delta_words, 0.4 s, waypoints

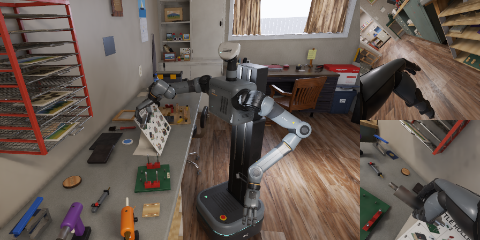R -229 531 1200, -1 100 -2, -100 -2 -7, 26, tips 18 26 124, 25 68 125, 6 68 124, -14 67 121. L 317 935 867, 0 100 0, 33 0 94, 96, tips 17 13 122, 29 -106 123, 6 -107 125, -18 -107 121. Base. Camera 1568, -2 41 91, 100 4 0

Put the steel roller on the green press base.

R right 29 down 52 near 100 tipnear 2 cw 1 tipleft 1 close 15t502532488i499482494m500492497r500495499 L right 1 cw 1 B500500500
